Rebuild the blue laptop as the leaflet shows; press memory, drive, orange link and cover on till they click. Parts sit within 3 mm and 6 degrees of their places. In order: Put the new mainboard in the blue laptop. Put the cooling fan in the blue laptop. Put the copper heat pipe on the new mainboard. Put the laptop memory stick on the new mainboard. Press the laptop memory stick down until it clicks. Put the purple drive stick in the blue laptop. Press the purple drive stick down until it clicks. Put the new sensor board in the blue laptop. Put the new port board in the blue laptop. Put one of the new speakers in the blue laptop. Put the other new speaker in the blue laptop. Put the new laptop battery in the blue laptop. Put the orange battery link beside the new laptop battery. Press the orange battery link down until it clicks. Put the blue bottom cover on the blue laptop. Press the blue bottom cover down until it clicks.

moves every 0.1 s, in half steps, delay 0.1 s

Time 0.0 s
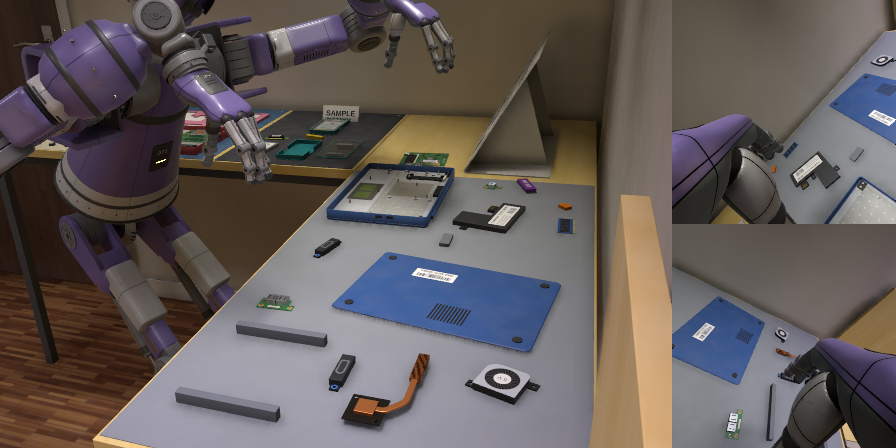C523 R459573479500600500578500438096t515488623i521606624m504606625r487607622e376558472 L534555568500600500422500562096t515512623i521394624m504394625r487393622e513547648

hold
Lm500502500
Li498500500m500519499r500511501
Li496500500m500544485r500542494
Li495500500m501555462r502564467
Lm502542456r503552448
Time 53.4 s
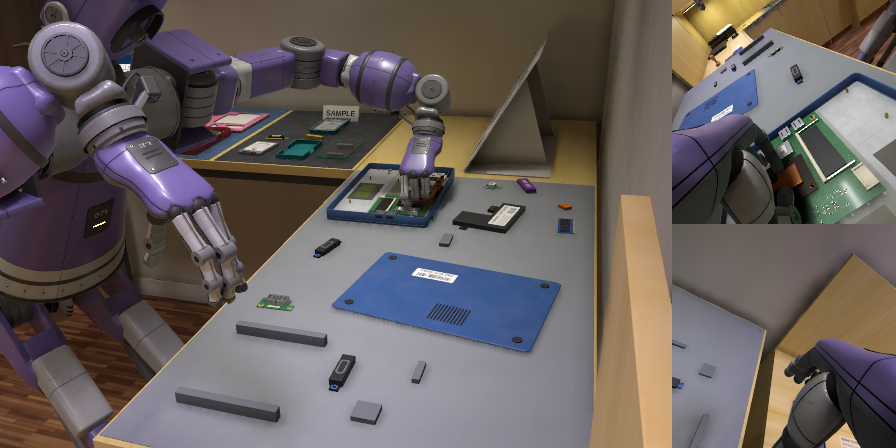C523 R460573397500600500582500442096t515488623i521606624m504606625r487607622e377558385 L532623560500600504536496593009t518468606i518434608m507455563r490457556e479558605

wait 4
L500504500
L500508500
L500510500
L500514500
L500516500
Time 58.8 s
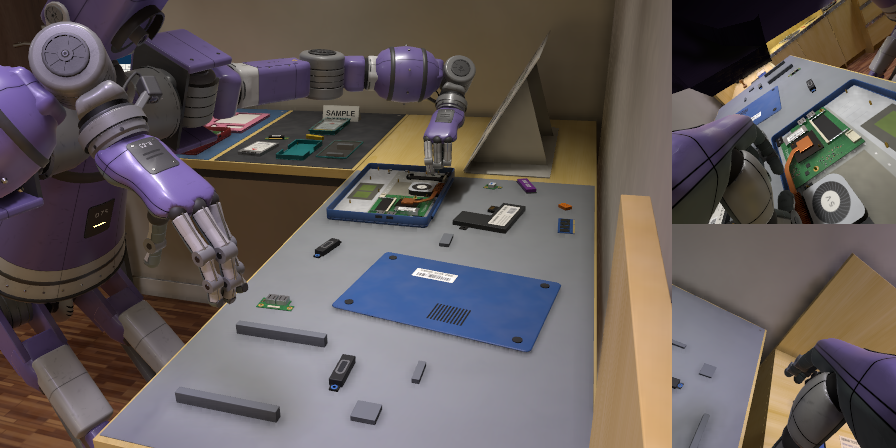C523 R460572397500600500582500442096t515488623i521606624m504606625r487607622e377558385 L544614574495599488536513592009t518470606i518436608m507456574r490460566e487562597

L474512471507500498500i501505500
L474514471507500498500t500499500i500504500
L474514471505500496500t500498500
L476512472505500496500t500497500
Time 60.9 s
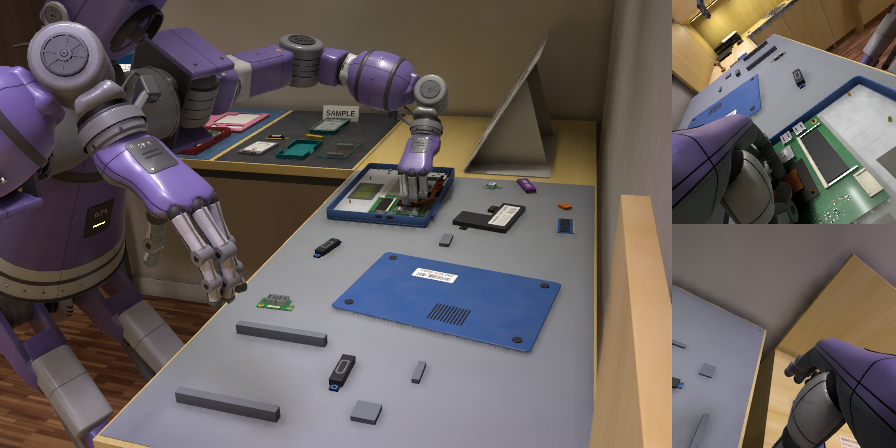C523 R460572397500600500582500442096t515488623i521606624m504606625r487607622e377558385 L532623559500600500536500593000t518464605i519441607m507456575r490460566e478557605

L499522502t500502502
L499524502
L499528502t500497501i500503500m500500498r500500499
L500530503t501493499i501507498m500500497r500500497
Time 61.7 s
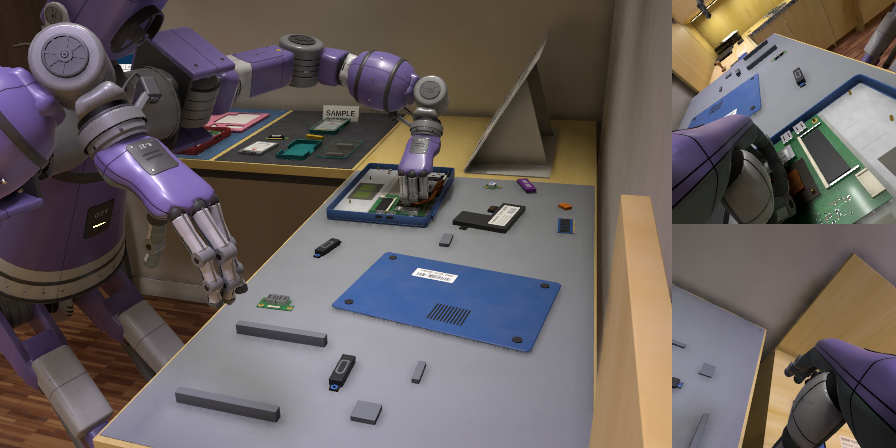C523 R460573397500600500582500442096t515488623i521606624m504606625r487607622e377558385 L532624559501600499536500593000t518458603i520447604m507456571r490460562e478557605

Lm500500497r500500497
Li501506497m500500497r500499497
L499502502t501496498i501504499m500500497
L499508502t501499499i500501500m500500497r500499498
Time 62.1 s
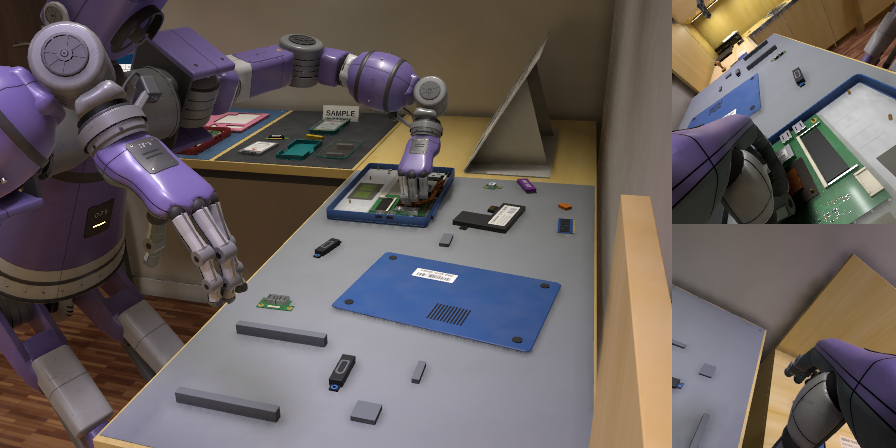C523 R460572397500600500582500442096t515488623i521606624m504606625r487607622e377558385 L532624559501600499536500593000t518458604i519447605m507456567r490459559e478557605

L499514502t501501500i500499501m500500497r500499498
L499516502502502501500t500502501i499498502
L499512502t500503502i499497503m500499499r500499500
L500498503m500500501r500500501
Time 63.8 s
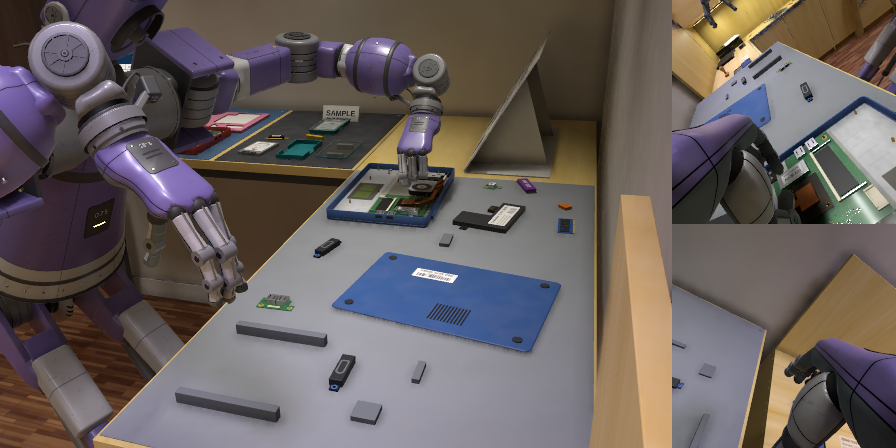C523 R460573397500600500582500442096t515488623i521606624m504606625r487607622e377558385 L531613559500600500537500593014t517474607i517432608m506456574r490460566e477555606

hold
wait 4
L504500505
L515500516
L530500534497500500500
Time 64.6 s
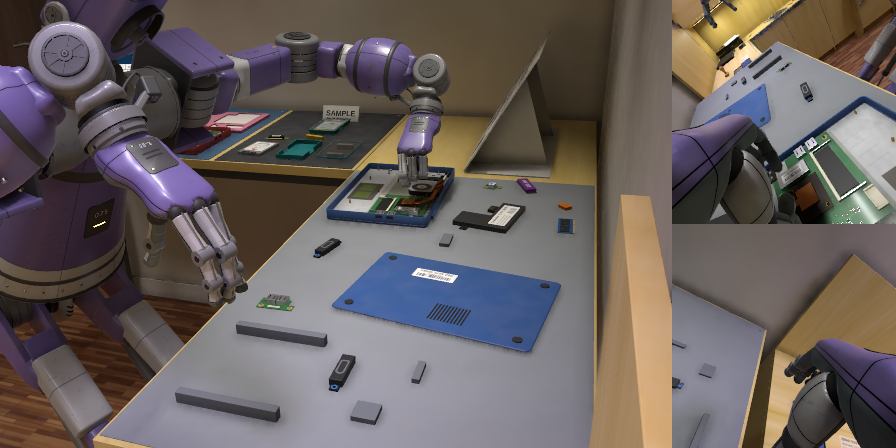C523 R460573397500600500582500442096t515488623i521606624m504606625r487607622e377558385 L532613560500600500537500593016t517475606i517432608m506456574r490460566e477556606

L552500558489500504500
L561502569482500507500
L551506560482500507500
L542508548485500507500
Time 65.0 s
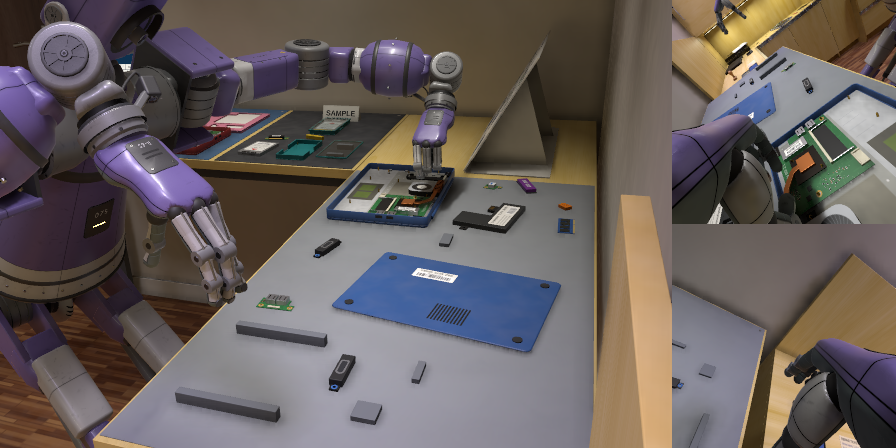C523 R460573397500600500582500442096t515488623i521606624m504606625r487607622e377558385 L542613572497600491536510593016t517475606i517432608m506456574r490460566e486562598

L530514534488500506500
L514530515
L504542505
L499542502
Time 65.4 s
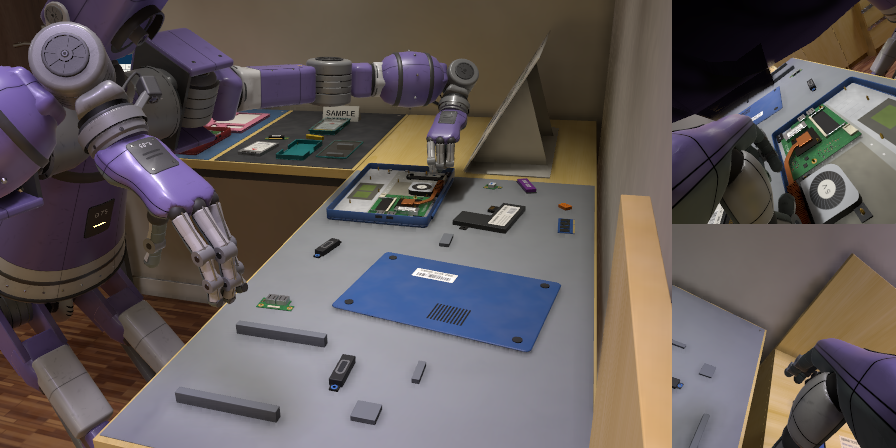C523 R460573397500600500582500442096t515488623i521606624m504606625r487607622e377558385 L547618578494598483536518592016t517475606i517431608m506456574r490460566e494567589

L500530500
L501516498
L501502498
L501494498
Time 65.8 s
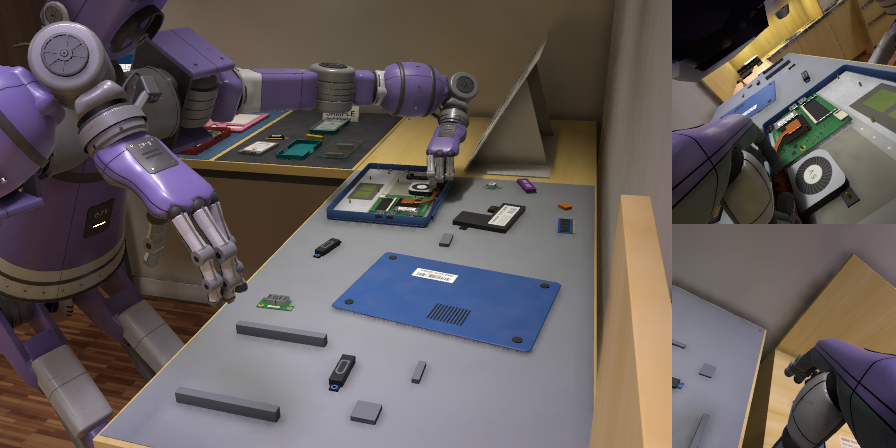C523 R460572397500600500582500442096t515488623i521606624m504606625r487607622e377558385 L547622578494598484536517592015t517474605i517431608m506456574r490460566e494569588

L501484498t500501501
L500472500
L500462500
L500458500
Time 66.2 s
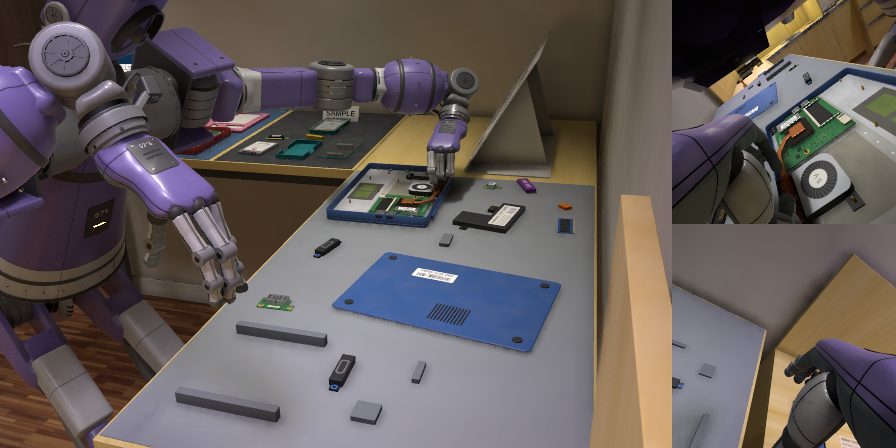C523 R460573397500600500582500442096t515488623i521606624m504606625r487607622e377558385 L547618578494599484536517592016t517475606i517431608m506456574r490460566e493567590

L500464500
hold
L500496500
hold
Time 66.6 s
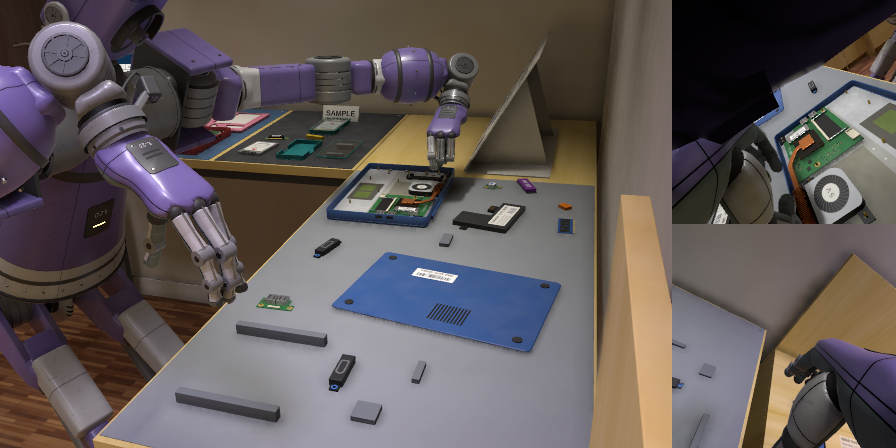C523 R460573397500600500582500442096t515488623i521606624m504606625r487607622e377558385 L547612578494599484536517592016t517475606i517431608m506456574r490460566e493565590

L500500500
L508498493500494500500t499504500i499496500
L528494476503476500500t499505500i499495500
L548490458506458499500
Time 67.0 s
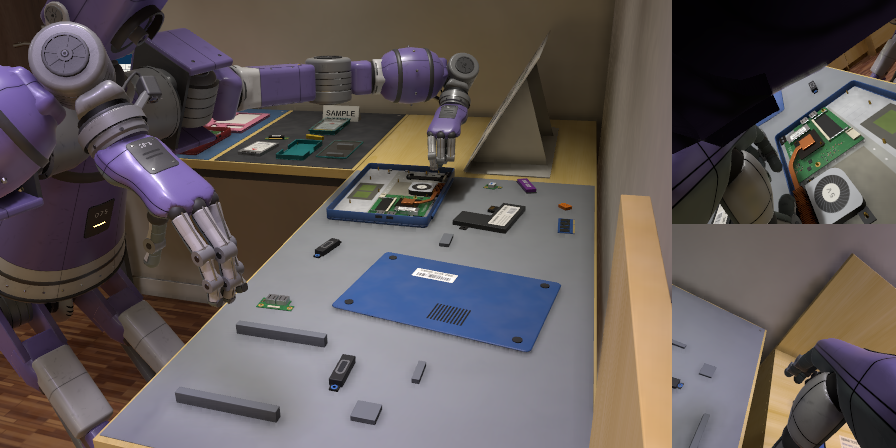C523 R460573397500600500582500442096t515488623i521606624m504606625r487607622e377558385 L548612577494599484532517593019t517477607i517430608m506456574r490460566e493565591

L561490448506446499500t500502500
L567490443506438499500
L572492439506434499500
L572494439506436499500e498490503
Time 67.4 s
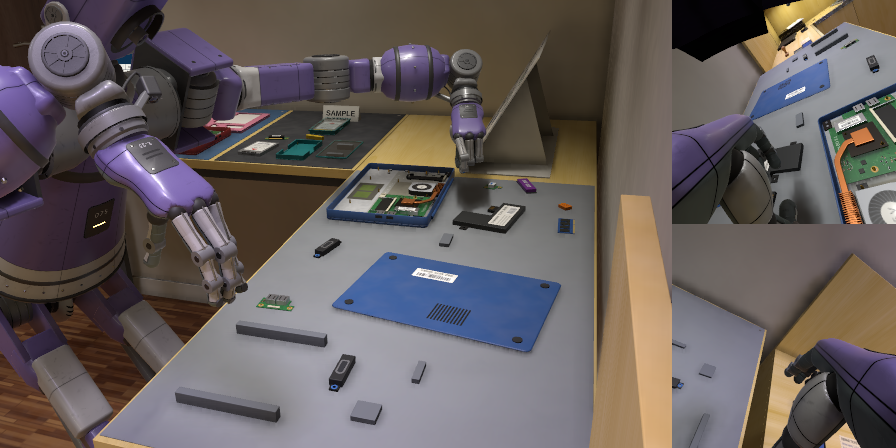C523 R460573397500600500582500442096t515488623i521606624m504606625r487607622e377558385 L562610566500599488493512599024t516480606i516427608m506456574r490460566e491564592

L573498437506436499500
L572500439506436499500
L571506438504436501500
L572508439506436502500
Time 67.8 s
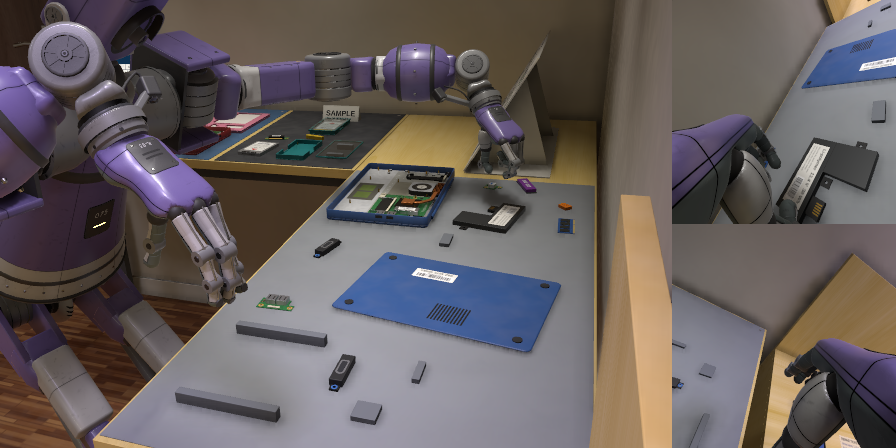C523 R460573397500600500582500442096t515488623i521606624m504606625r487607622e377558385 L577610553503600493449507586024t516480606i516427608m506456574r490460566e494564589

L572512439506438502500
L573514437505436504500
L575518439505436504500
L566524447503444502500
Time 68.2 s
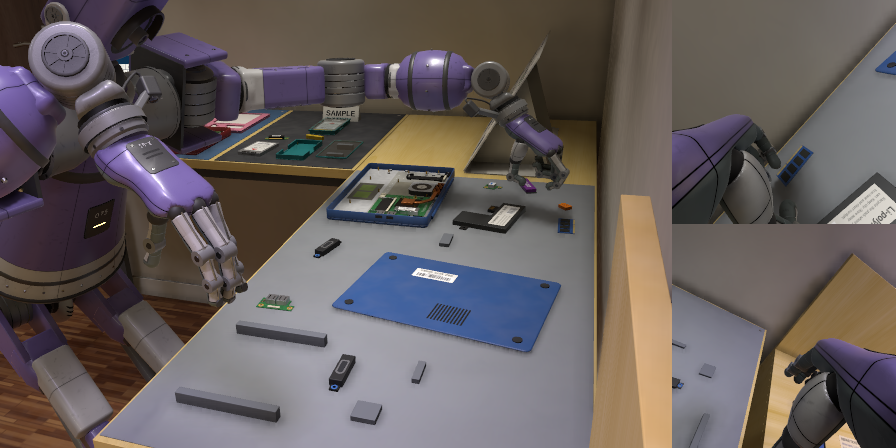C523 R460573397500600500582500442096t515488623i521606624m504606625r487607622e377558385 L592613540501600498416502554024t516480606i516427608m506456574r490460566e503565574

L546540462503460500500
L524544481503478500500
L510528493
L503510500
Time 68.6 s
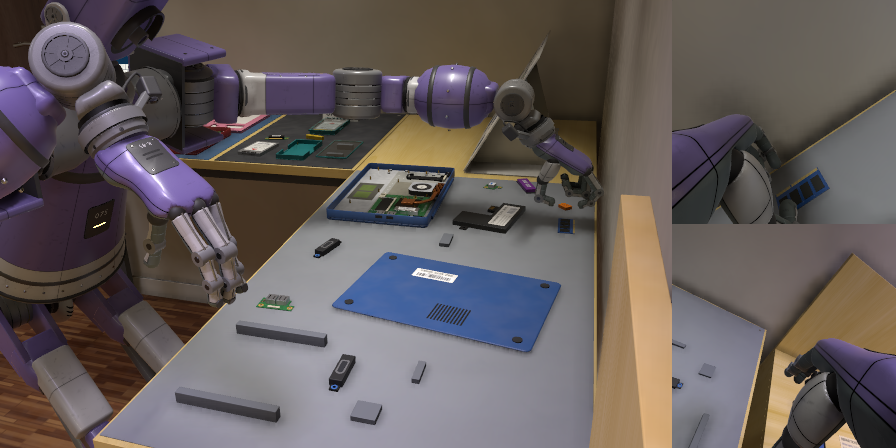C523 R460573397500600500582500442096t515488623i521606624m504606625r487607622e377558385 L601620533500600499405500532024t516480606i516426608m506456574r490460566e507568562

hold
hold
L502518501
L502534501
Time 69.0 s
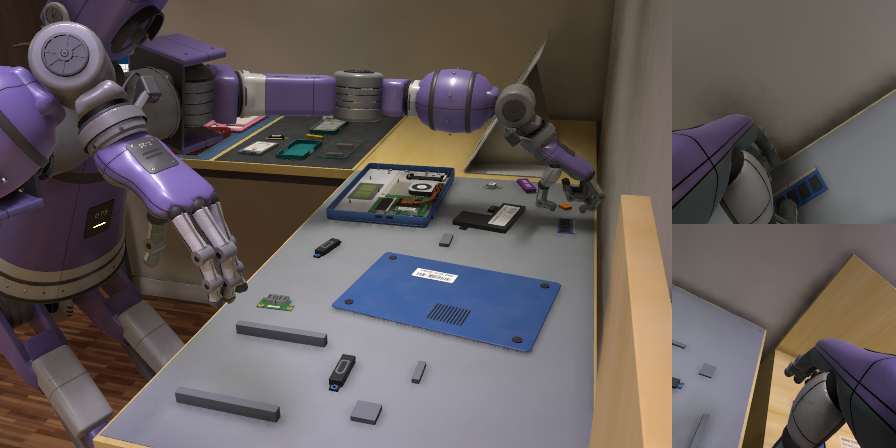C523 R460573397500600500582500442096t515488623i521606624m504606625r487607622e377558385 L601621534500600500405500532024t516480606i516426608m506456574r490460566e507568562

L503538500
L501530498
L500518500
hold
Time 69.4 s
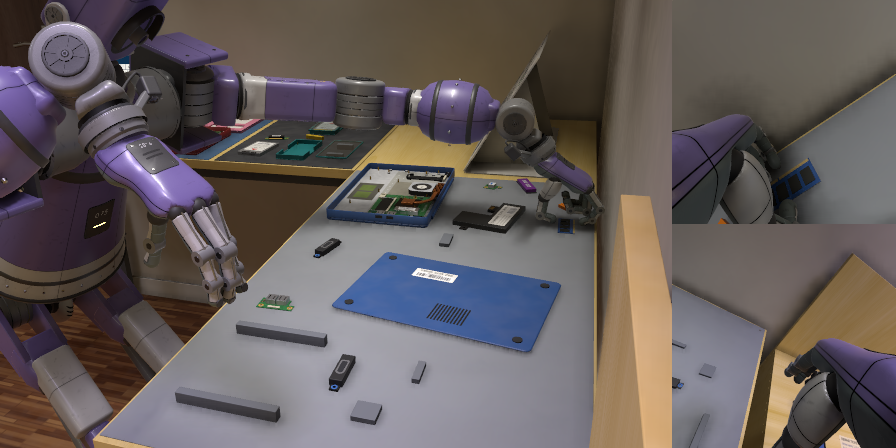C523 R460573397500600500582500442096t515488623i521606624m504606625r487607622e377558385 L601628534500600500405500532024t516480606i516427608m506456574r490460566e507571559

Li500499500
hold
L500502500t500497500i500503500
Lt501495500i501505500
hold
Lt500496500i500505501
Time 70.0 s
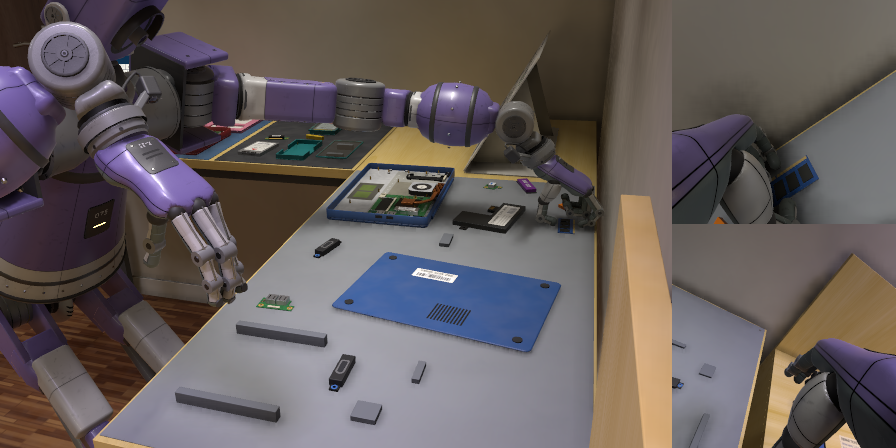C523 R460573397500600500582500442096t515488623i521606624m504606625r487607622e377558385 L601628534500600500405500532019t517477606i517430607m506456574r490460566e507571559

Lt500498500i500504501
Lt500498500i500505501
Li500502500
Lt500500499i500502499r500500499
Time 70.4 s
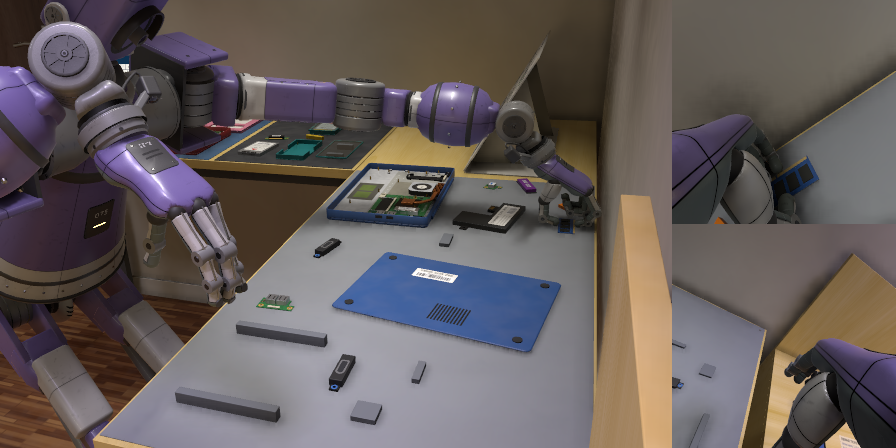C523 R460573397500600500582500442096t515488623i521606624m504606625r487607622e377558385 L601628534500600500405500532015t517475607i517434608m506456574r490460566e507571559

Lt500498498i501503498m500500497r500500497
L500498500
L500490500t500496499i501505499m500500497r500500497e500488503
L500478500t500495499i500506499m500500497r500500497
L500468500i500507498m500500497r500500497
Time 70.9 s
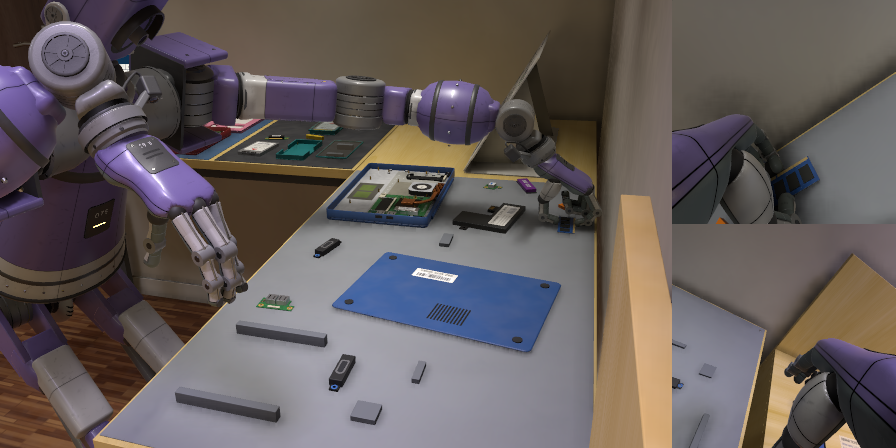C523 R460572397500600500582500442096t515488623i521606624m504606625r487607622e377558385 L601626534500600500405500532014t517474607i517434608m506456570r490460562e507569560

L500460500t500494498i501508497m500500497r500500497
L500458500t501493497i502509496m500500497r500499497
L500472500
Lt501492496m500500497r500499498
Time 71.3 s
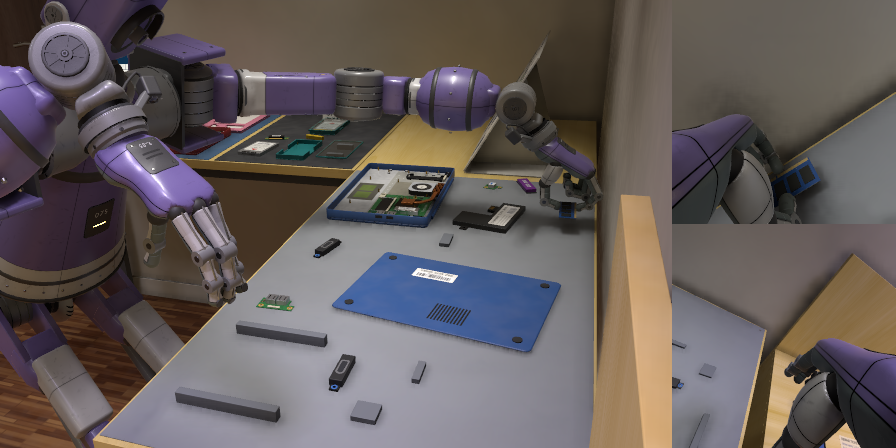C523 R460573397500600500582500442096t515488623i521606624m504606625r487607622e377558385 L601619534500600500405500532014t518474607i518434608m506456567r490459558e507566562

hold
Lt500492497m500500497r500499498
L496498502
L478488509
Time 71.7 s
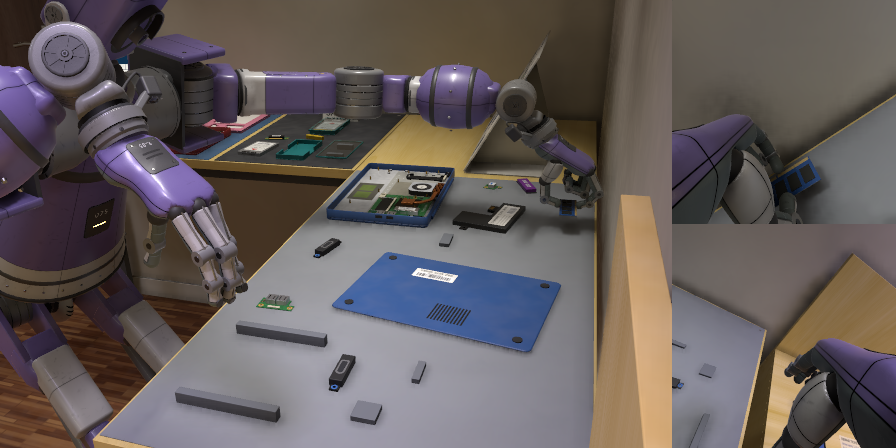C523 R460573397500600500582500442096t515488623i521606624m504606625r487607622e377558385 L601618534500600500405500532014t518474607i518434608m506456564r490458556e507566562

L454476518m500499499r500499499
L425474527
L405478534497500500500
L394484539
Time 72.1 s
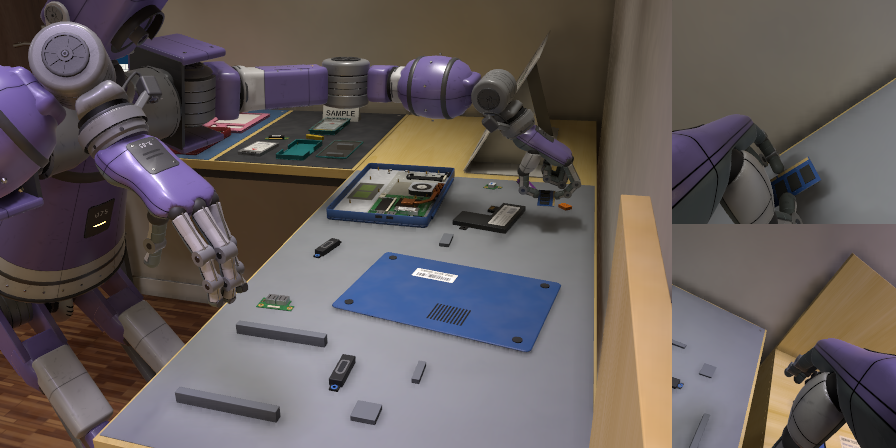C523 R460573397500600500582500442096t515488623i521606624m504606625r487607622e377558385 L586614539501600500405501531014t518474607i518434608m506455563r490457556e498563584

L389488540496502502500
L385492542
L382494542
L385498542498500503500e409476572
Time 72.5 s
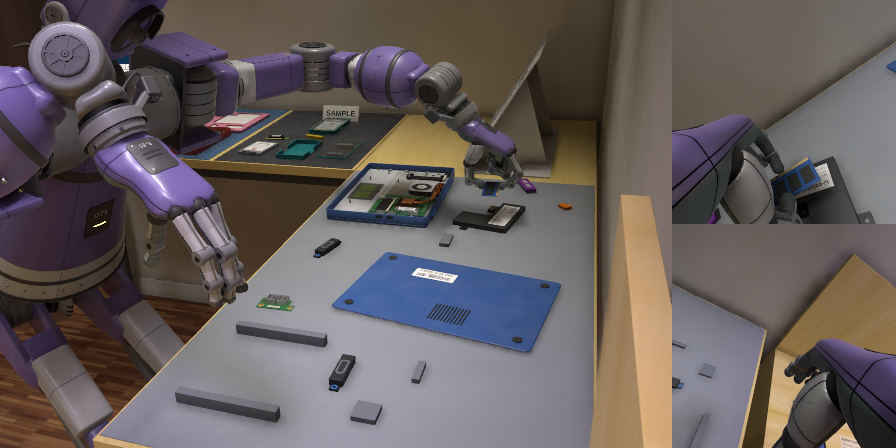C523 R460573397500600500582500442096t515488623i521606624m504606625r487607622e377558385 L562612547501600498405502532014t518474607i518434608m506455563r490457556e480558603

L382504542e403476565
L386508540498502503500e404480553
L384512543498502503500e392478549
L385518542496502502500e389478540
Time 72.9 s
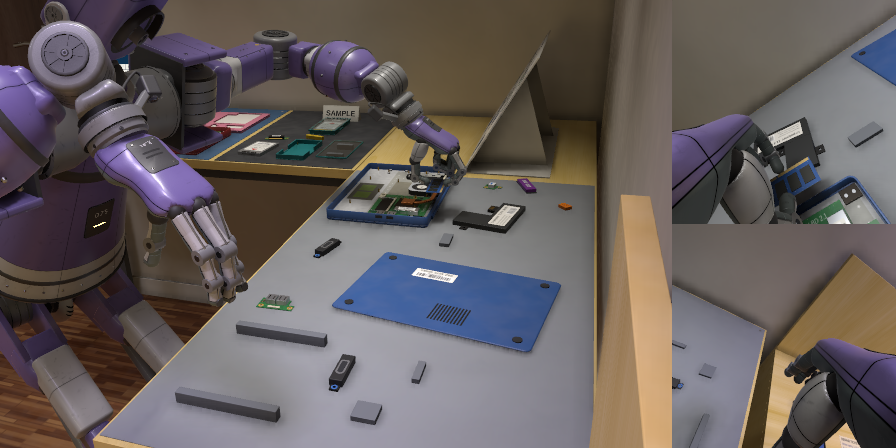C523 R460572397500600500582500442096t515488623i521606624m504606625r487607622e377558385 L537613556500600497405502532014t518474607i518434608m506455563r490457556e459553615

L388524541e389476530
L413528530e415482517
L446536520e452494507
L476528509
